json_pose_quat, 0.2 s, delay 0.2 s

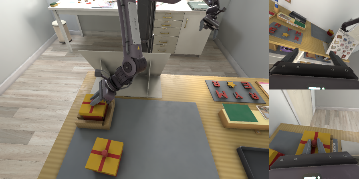R 40 -759 136, -55 -53 -65, -70 72 0, 20. L 350 53 234, 19 -90 -39, -83 -36 43, 110. Base. Camera 412 -973 631, -37 57 -74, 84 54 0
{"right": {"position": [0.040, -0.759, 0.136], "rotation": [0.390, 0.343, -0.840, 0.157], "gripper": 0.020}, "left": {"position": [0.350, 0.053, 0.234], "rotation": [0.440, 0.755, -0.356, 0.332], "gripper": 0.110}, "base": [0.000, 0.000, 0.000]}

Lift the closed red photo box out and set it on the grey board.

{"right": {"position": [0.056, -0.756, 0.186], "rotation": [0.389, 0.351, -0.836, 0.161], "gripper": 0.014}, "left": {"rotation": [0.441, 0.754, -0.356, 0.332]}}
